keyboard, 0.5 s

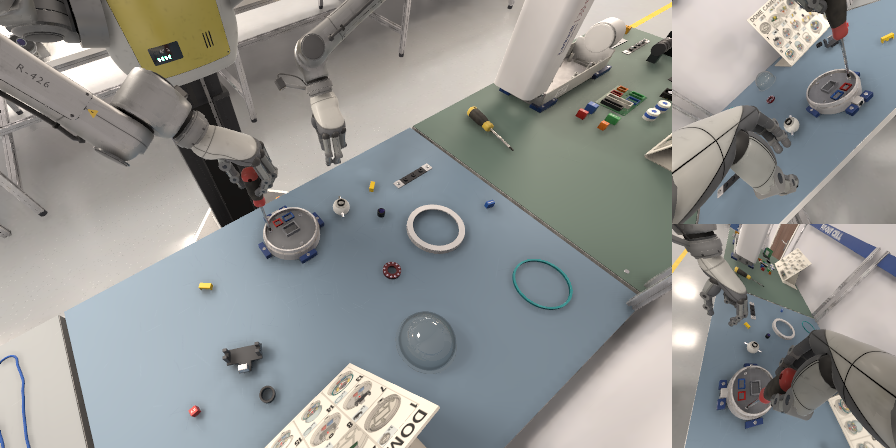R -190 501 475, 1 100 0, 100 -1 1, 26, tips 15 28 134, 25 69 135, 7 70 135, -11 65 132. L -48 612 675, 0 100 0, -40 0 92, 42, tips 14 -22 134, 26 -80 135, 7 -80 135, -11 -44 71. Base. Camera 705, -3 81 59, 100 4 0

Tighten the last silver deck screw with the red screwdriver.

R> r9 w1 q23 x15 thumb 0 1 0 L> x1
